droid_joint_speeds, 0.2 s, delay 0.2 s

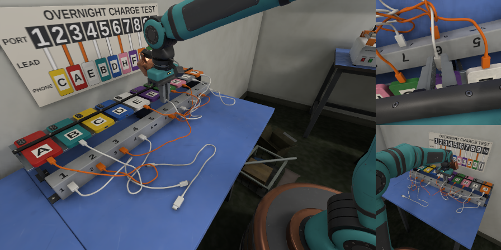R joints 30 7 102 -1 66 3, 643 -342 108, 6 -5 -100, 54 84 -1, 11. Camera 526 227 403, 4 -80 -59, -100 -4 -2

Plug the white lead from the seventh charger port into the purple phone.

[0.00, 0.00, 0.00, 0.00, 0.00, 0.00, 1.00]
